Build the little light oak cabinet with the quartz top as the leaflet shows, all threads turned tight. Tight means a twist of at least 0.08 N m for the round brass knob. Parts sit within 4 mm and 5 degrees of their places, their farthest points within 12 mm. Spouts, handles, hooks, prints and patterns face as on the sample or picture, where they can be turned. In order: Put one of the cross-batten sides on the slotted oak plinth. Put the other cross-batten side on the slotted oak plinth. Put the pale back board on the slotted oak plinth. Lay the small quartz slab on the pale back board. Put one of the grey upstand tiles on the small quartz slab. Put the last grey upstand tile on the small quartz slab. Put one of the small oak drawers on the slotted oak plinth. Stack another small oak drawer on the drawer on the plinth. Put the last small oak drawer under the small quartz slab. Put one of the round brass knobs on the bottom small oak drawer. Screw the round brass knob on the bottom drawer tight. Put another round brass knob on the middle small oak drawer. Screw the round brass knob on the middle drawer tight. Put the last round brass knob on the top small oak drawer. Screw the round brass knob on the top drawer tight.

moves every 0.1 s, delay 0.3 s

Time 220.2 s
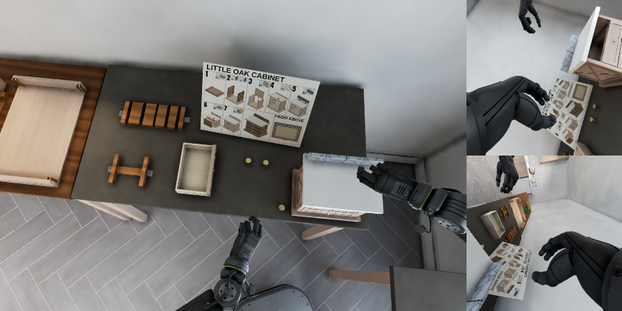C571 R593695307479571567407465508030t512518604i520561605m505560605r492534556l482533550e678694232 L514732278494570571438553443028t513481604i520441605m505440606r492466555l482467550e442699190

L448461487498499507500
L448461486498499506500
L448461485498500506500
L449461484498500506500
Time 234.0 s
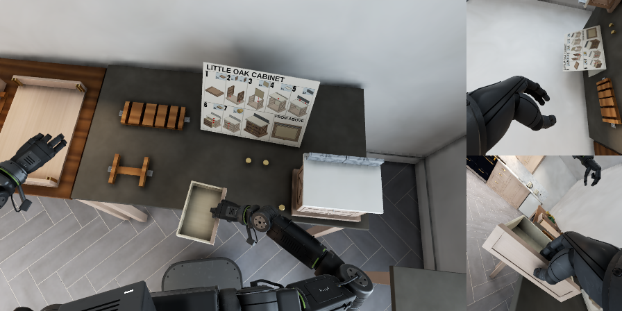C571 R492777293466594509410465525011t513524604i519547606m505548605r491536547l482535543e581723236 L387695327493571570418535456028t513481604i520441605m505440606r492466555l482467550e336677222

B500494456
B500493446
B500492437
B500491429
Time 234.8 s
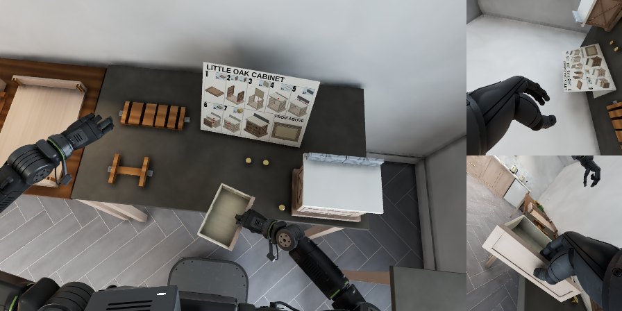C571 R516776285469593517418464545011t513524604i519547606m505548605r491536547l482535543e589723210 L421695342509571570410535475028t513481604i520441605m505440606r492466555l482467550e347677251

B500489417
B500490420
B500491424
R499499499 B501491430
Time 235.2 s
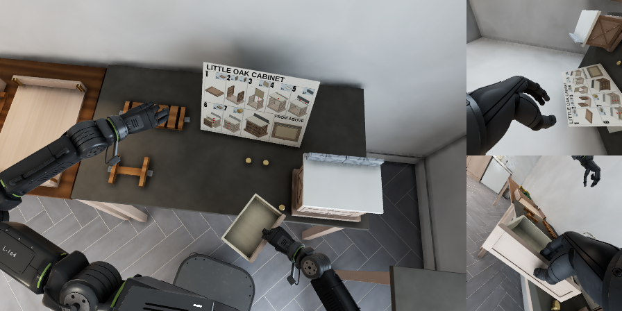C571 R537776271473593524431464563011t513524604i519547606m505548605r491536547l482535543e591723181 L458695349525571566406535497028t513481604i520441605m505440606r492466555l482467550e365677278

B501491437
B500493446
B500494456
B500496468
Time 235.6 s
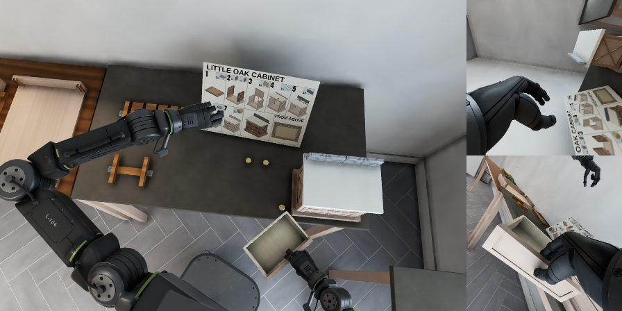C571 R554776254479593530446464576011t513524604i519547606m505548605r491536547l482535543e587723155 L494695348539571559408535518028t513481604i520441605m505440606r492466555l482467550e388677298

R498498499500500500500 B500497479
B500499490
hold
hold
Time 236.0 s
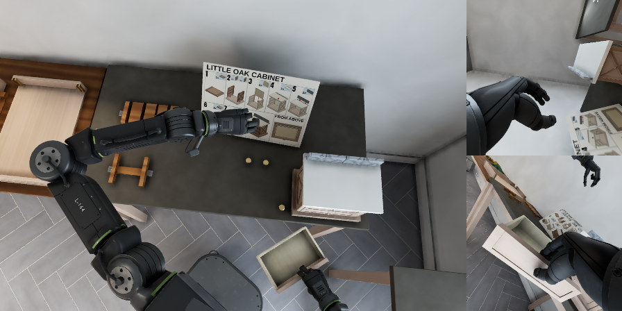C571 R563776243483593532457464583011t513524604i519547606m505548605r491536547l482535543e582723140 L516695343546571554411535530028t513481604i520441605m505440606r492466555l482467550e404677308

hold
hold
hold
R506493502500504500500
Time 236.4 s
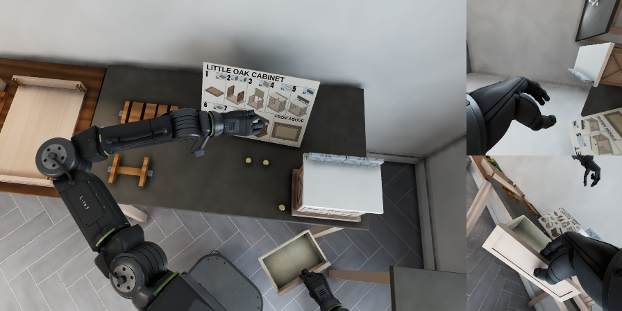C571 R564776241484593532458464583011t513524604i519547606m505548605r491536547l482535543e581723138 L518695343547571553412535531028t513481604i520441605m505440606r492466555l482467550e406677309

R513486506500508500500
R523477512500514499500
R529472516499517499500
R534468519499520499500
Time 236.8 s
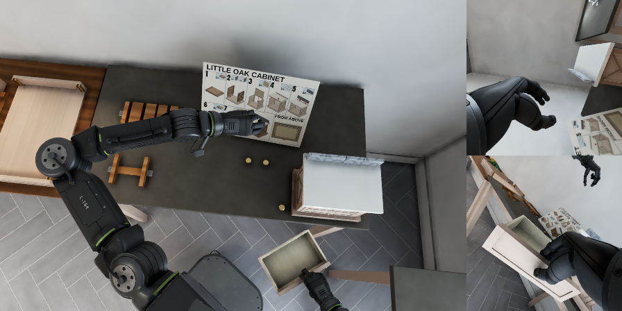C571 R564776241484593532459464584011t513524604i519547606m505548606r491536547l482535543e581723138 L518695342547571553412535531028t513481604i520441605m505440606r492466555l482467550e406677309

R535466520499521499500
R536465520499522499500
R534467519499521499500
R530471516500519499500
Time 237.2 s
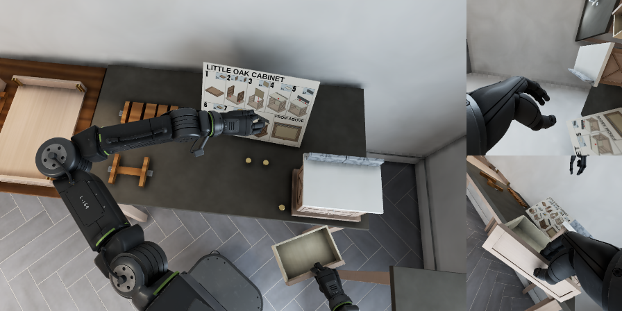C571 R573768246491594533474466591011t513524604i519547606m505548606r491536547l482535543e583721139 L518695343547571553412535531028t513481604i520441605m505440606r492466555l482467550e406677309

R523477513500515499500
R513485507
hold
Rt501515495m500494497
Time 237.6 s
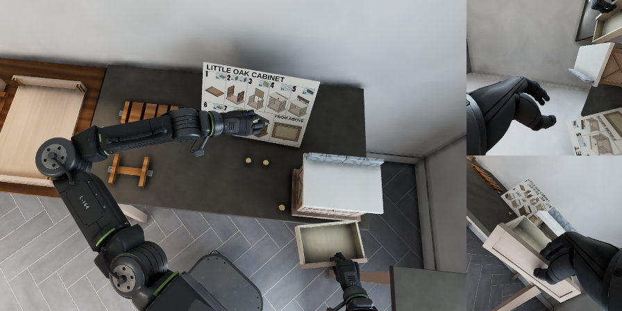C571 R586757253500595532497468595011t513524604i519547606m505548606r491536547l482535543e583726143 L518695343547571553412535531028t513481604i520441605m505440606r492466555l482467550e406677309

R500499499
hold
hold
hold
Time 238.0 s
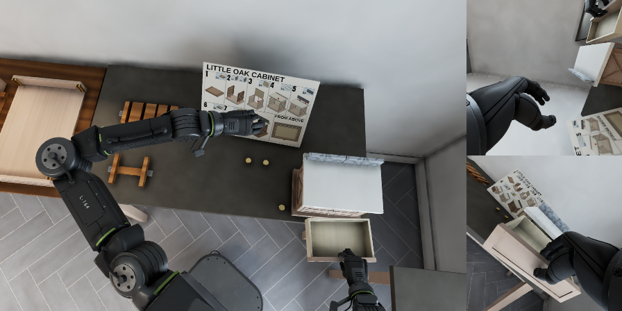C571 R589753255503595532504468595011t513524604i519547606m505548606r491536547l482535543e583728145 L518695343547571553412535531028t513481604i520441605m505440606r492466555l482467550e406677309

R499502508502503501500
R500505516503505501500
R500505523
R502503524502503501500t504514496i500493498
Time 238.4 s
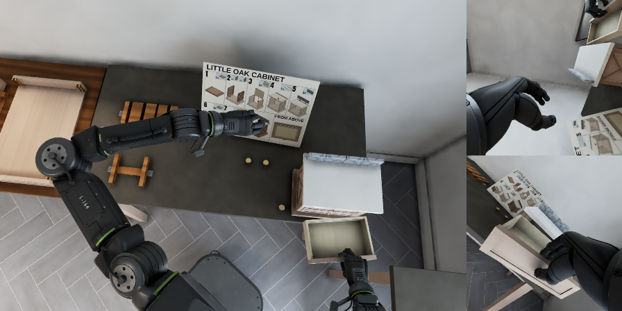C571 R589753255503595532504468595011t511524604i519547606m505549606r491536547l482535543e583728146 L518695343547571553412535531028t513481604i520441605m505440606r492466555l482467550e406677309

R503500520501503500500
R505500514501505500500
R506499508500507500500
R507499505500509500500
